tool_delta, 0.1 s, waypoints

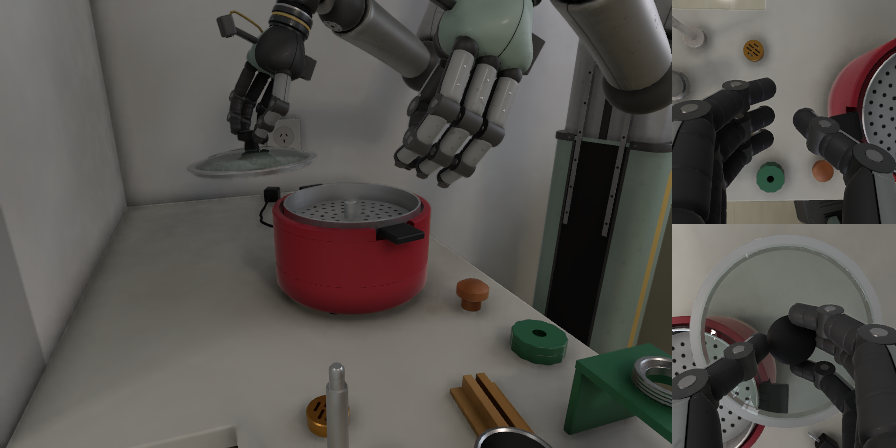R -121 85 653, -35 91 -24, -57 0 82, 30, tips 0 -19 143, 23 13 144, 0 29 147, -23 11 143. L 77 76 392, -43 90 -10, -22 0 97, 13, tips 0 16 145, 23 -15 146, 0 -15 147, -23 -15 147. Base. Camera 300, -1 34 94, 100 2 0

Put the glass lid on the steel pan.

R474435464500500501486t500526487i500491496m500469489r500495497 L500500500501500499501t500500500i500500500m500500500r500499500
